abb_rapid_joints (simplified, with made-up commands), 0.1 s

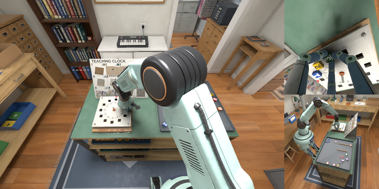R joints -35 38 96 -7 38 -79, 443 311 67, 6 2 -100, -49 87 -2, 17, tips 0 -21 146, 6 4 146, -19 11 147. Torso joints 304. Base. Head 0 50. Camera 47 210 702, 64 0 -77, 0 -100 0
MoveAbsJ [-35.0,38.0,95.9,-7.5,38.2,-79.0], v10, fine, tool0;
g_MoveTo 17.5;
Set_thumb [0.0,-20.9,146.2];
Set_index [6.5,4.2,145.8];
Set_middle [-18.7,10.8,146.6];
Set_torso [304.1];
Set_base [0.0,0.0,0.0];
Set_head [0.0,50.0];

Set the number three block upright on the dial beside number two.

g_MoveTo 20.1;
Set_thumb [0.0,-23.2,146.4];
Set_index [8.6,5.7,145.8];
Set_middle [-20.9,12.5,146.7];
Set_head [0.1,50.0];
